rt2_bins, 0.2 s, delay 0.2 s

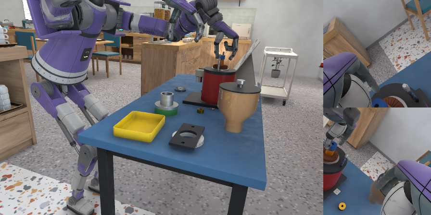R 573 -100 1018, 0 0 -100, 98 20 0, 74, tips 15 2 124, 21 91 126, 4 91 126, -13 92 121. L 688 89 944, -1 0 -100, -100 -6 1, 25, tips 9 -16 124, 15 -68 125, 7 -44 74, -10 -40 66. Base. Camera 844 -874 1057, -38 86 -34, 91 42 4

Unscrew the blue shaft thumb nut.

0 128 128 128 128 128 128 59 129 128 128 128 128 128 128 128 128 128 128 128 123 132 129 128 128 128 209 127 129 128 128 128 128 128 128 128 128 128 128 128 128 128
